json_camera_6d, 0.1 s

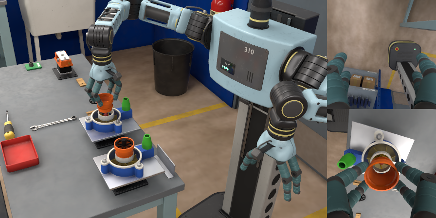R -199 -39 1276, -3 84 55, -73 36 -58, 42, tips 19 -29 131, 19 30 131, -19 30 131, -19 -29 131. L 261 167 930, -3 84 54, -64 -43 64, 112, tips 19 66 131, 19 -66 131, -19 -66 131, -19 66 131. Base. Camera 1682, 3 -84 -54
{"right": {"position": [-0.199, -0.039, 1.276], "rotation": [0.683, 0.417, -0.599, -0.729, 0.355, -0.585], "gripper": 0.042, "thumb": [0.019, -0.029, 0.131], "index": [0.019, 0.030, 0.131], "middle": [-0.019, 0.030, 0.131], "ring": [-0.019, -0.029, 0.131]}, "left": {"position": [0.261, 0.167, 0.930], "rotation": [-0.769, 0.329, -0.549, -0.639, -0.434, 0.635], "gripper": 0.112, "thumb": [0.019, 0.066, 0.131], "index": [0.019, -0.066, 0.131], "middle": [-0.019, -0.066, 0.131], "ring": [-0.019, 0.066, 0.131]}, "base": [0.000, 0.000, 0.000]}

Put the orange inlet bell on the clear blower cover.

{"right": {"position": [-0.198, -0.038, 1.277], "rotation": [0.684, 0.414, -0.601, -0.729, 0.354, -0.586], "gripper": 0.028, "thumb": [0.019, -0.019, 0.129], "index": [0.020, 0.014, 0.127], "middle": [-0.018, 0.013, 0.127], "ring": [-0.018, -0.013, 0.127]}, "left": {"position": [0.261, 0.167, 0.930], "rotation": [-0.769, 0.330, -0.548, -0.639, -0.435, 0.635], "gripper": 0.112, "thumb": [0.019, 0.066, 0.131], "index": [0.019, -0.066, 0.131], "middle": [-0.019, -0.066, 0.131], "ring": [-0.019, 0.066, 0.131]}, "base": [0.000, 0.000, 0.000]}
